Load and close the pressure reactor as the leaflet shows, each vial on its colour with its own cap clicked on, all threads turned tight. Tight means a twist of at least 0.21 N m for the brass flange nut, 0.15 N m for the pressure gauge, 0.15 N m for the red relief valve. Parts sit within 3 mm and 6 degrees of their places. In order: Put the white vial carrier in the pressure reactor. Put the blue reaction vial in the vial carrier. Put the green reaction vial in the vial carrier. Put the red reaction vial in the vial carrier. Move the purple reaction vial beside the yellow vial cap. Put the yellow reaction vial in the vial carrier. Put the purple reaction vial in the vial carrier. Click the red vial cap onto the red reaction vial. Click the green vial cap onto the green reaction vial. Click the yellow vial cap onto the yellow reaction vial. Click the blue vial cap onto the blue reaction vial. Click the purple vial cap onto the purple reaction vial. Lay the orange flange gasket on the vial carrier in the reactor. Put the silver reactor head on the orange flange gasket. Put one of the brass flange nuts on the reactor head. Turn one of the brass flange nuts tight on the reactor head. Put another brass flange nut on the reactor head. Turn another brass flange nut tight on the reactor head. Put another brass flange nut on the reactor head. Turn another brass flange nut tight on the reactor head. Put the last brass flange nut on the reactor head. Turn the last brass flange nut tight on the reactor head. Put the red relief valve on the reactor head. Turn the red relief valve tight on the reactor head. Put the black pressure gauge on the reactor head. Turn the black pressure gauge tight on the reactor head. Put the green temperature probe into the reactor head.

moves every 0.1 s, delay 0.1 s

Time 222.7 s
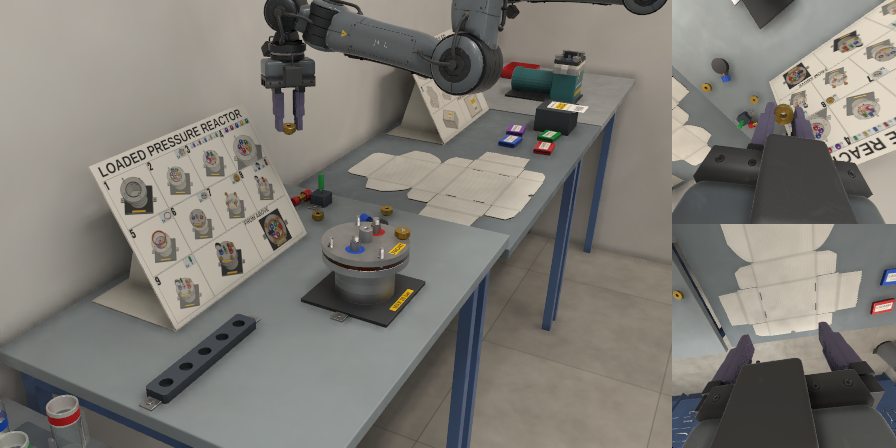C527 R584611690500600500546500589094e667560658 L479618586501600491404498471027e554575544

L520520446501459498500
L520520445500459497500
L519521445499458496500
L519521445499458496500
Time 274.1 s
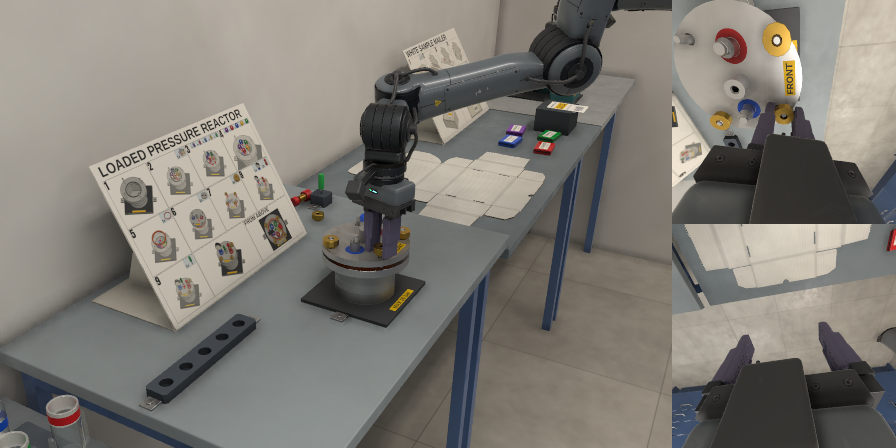C527 R630612664500600500546500589094e713560633 L521649520500600500572500430026e595574548

L499502501500544500500
L499502502500553500500
L499502502500558500500
L500502502500559500500e517502484
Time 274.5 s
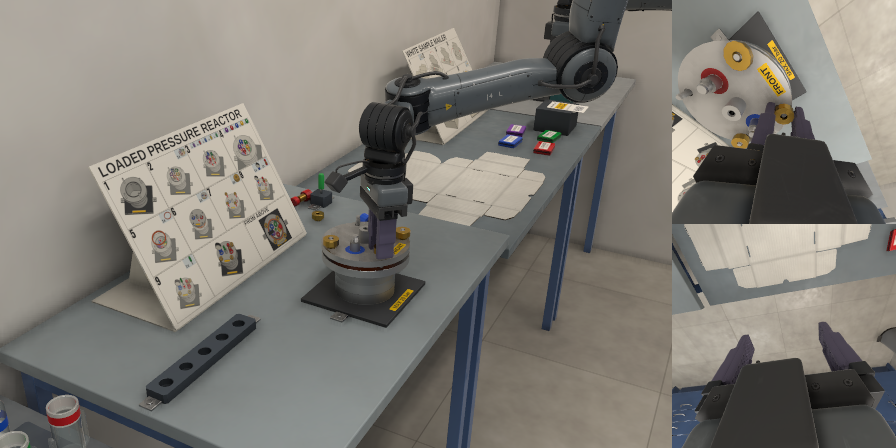C527 R630612664500600500546500589094e713560633 L521649520500600500518500402026e600575542

L500502501500558500500
L500502501500558500500
L500502501500559500500
L500502501500559500500
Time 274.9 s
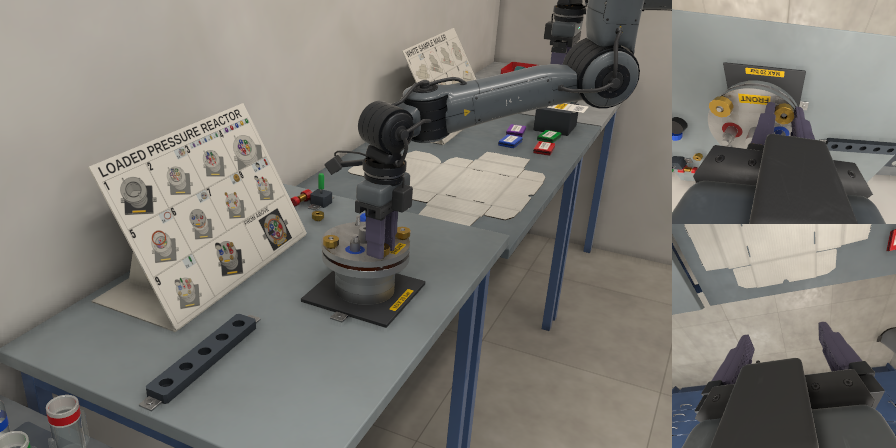C527 R630611664500600500546500589094e713560633 L521649520500600500435500424026e606576536

L500502500499559500500
L500502500499558500500
L500502500500558500500
L500502500500558500500
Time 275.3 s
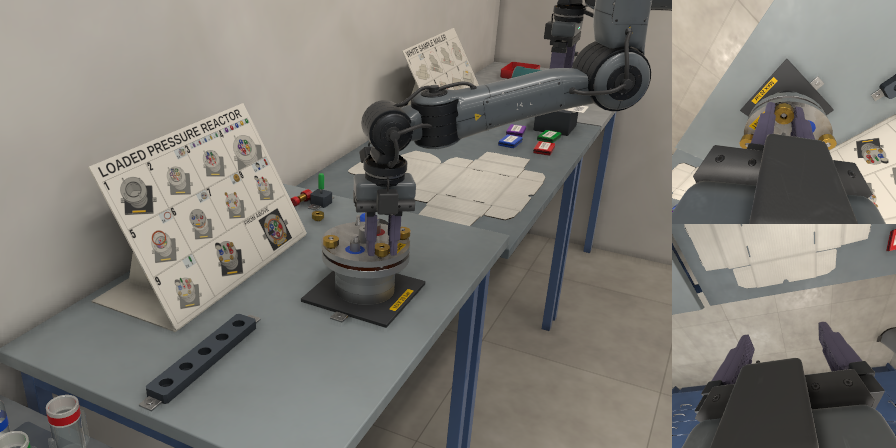C527 R630611664500600500546500589094e713560633 L521649520500600500400500492026e609576532

L499502500499559500500
L499502500499559500500e494500483
L499502500500558500500
L499502500500558500500
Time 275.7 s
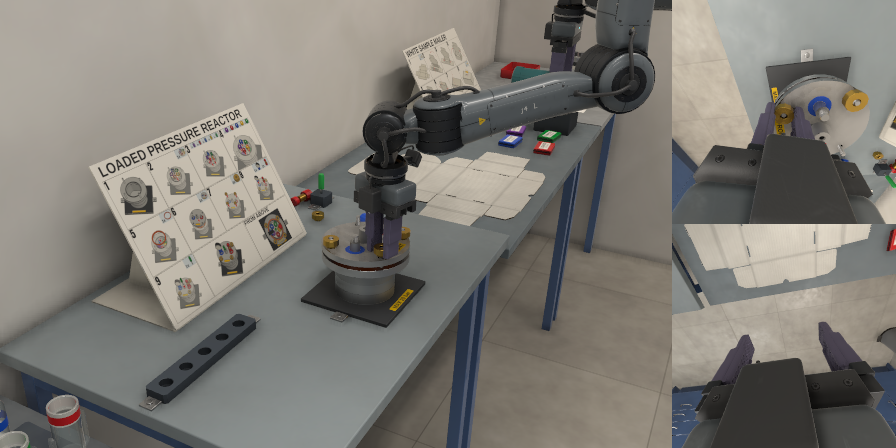C527 R631612664500600500546500589094e713560633 L521649520500600500439500579026e608576527

L498502500500559500500
L498502500500559500500e487496474
L498502500500558501500
L498502501500558501500
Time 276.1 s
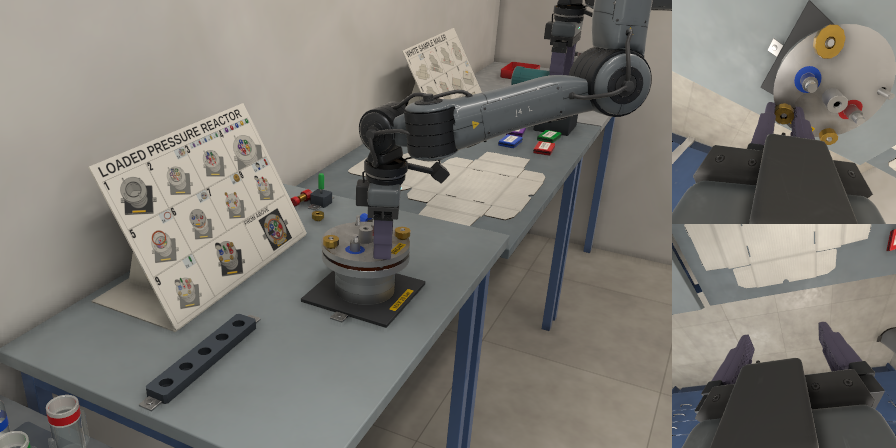C527 R631611664500600500546500589094e713560633 L521650520501600500523500597026e603575520

L498502501500559501500
L498502501500559500500
L498502502500558500500
L498502502500558501500
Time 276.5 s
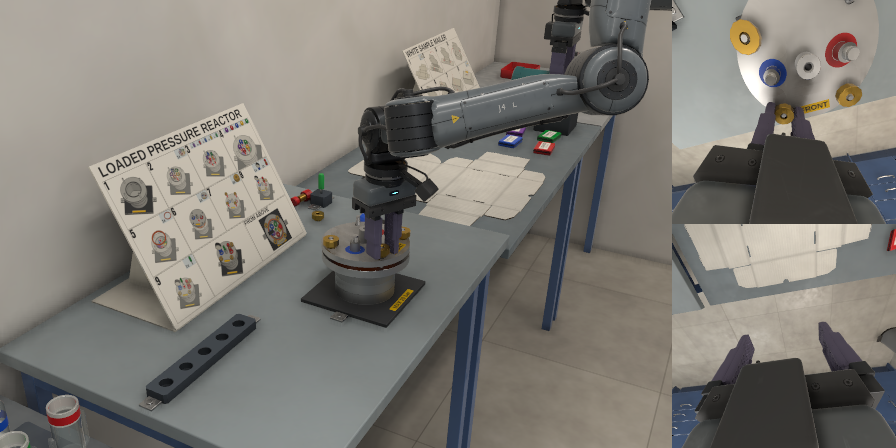C527 R630612664500600500546500589094e713560632 L521650519501600500590499544026e596571505

L498502502500558501500
L499502502500558500500e482483473
L499502502500558500500
L499502503500559500500
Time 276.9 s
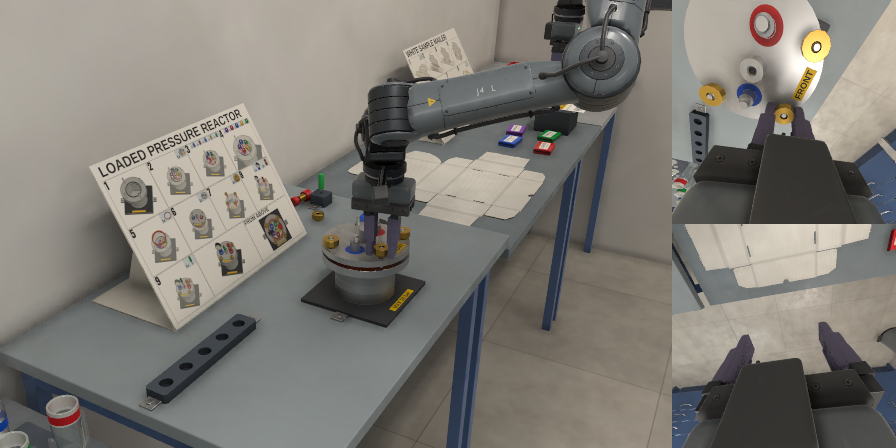C527 R630612664500600500547500589094e713560632 L521650519500600500591500459026e588564491

L500502502500559500500e483483482
L500502502500558500500
L500502502500558500500
L500502502500558500500e484483489
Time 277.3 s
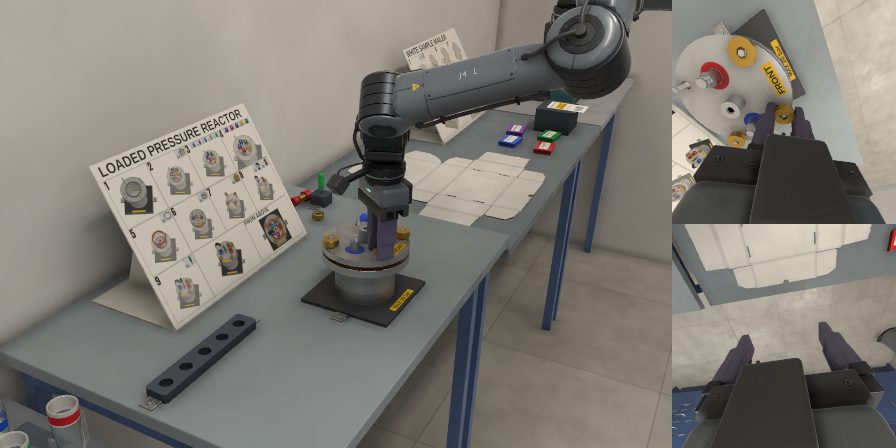C527 R630611664500600500547500589094e713560633 L520650520500600500525500403026e580556483

L501502502500558500500
L501502502500559500500
L501502501500559500500e485486493
L501502501500558500500
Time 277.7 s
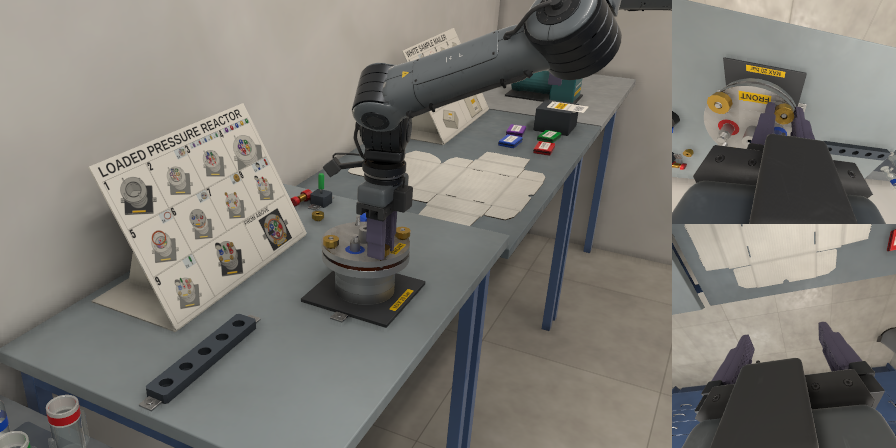C527 R630611664500600500546500589094e713559632 L520650520500600500441500419026e573548478

L501502501500558500500
L501502500500556499510
L501502500500541500500e493494499
L500502500500524500500
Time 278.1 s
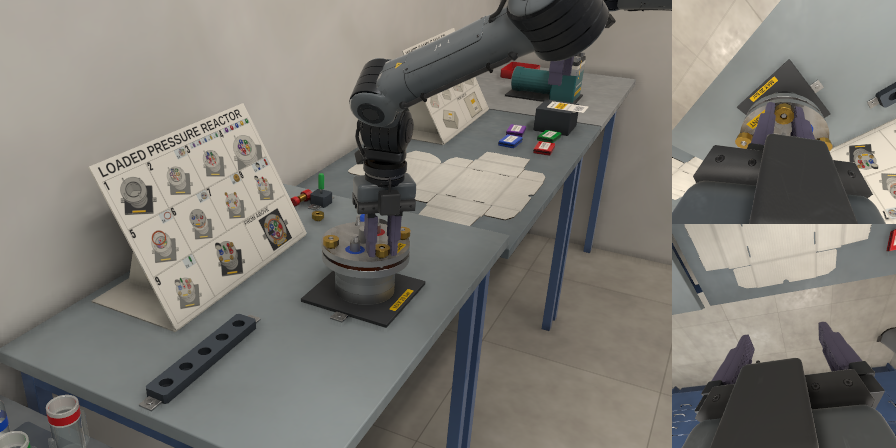C527 R630611664500600500546500589094e713560633 L521650520500600500401500483026e567542476

L500502500500512500500
hold
hold
hold
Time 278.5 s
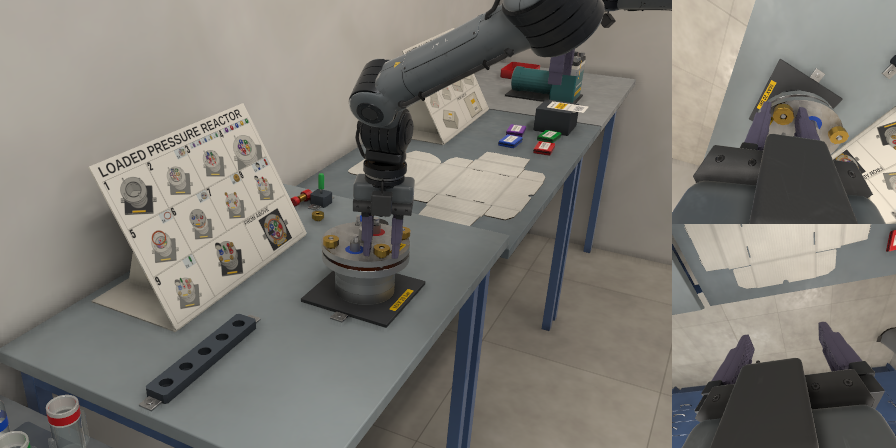C527 R630611664500600500547500589094e713560633 L521650520500600500401500516036e566541475

hold
hold
L500500500500485500500
L500500500500469500500
L500501500500457500500
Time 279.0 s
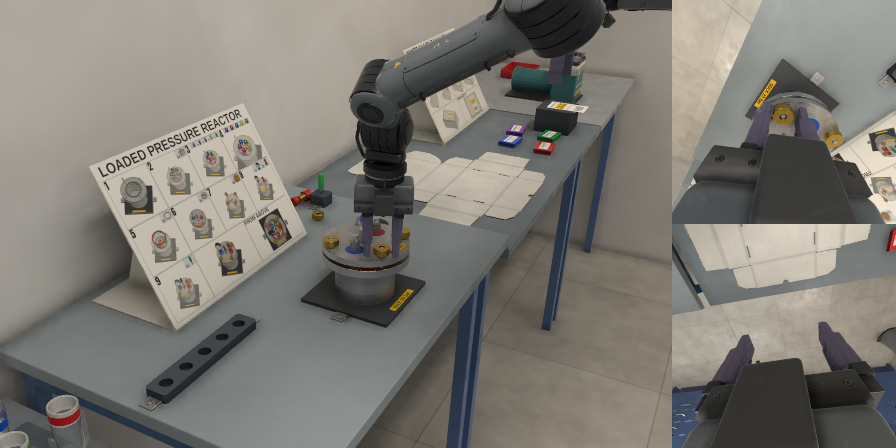C527 R630611664500600500546500589094e713560633 L521650520500600500400500507036e566542475

L500500500500448500500e513513504
L500500500500444500500
L500500500500443500500
L499500500500443500500e515516508
